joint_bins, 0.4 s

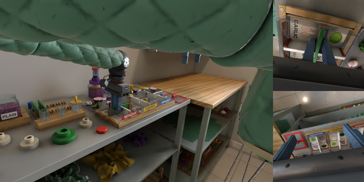R joints 98 38 -79 144 -74 95 -73, 410 -59 1109, 0 0 -100, 0 100 0, 110. L joints 94 51 -108 126 81 -76 -15, 609 184 883, 2 0 -100, 100 -1 2, 18. Torso joints 654. Base. Camera 112 603 1164, 65 -71 -29, -72 -69 6

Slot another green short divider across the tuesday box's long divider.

128 128 128 128 129 128 128 255 138 132 135 128 143 118 141 41 127 128 128 128
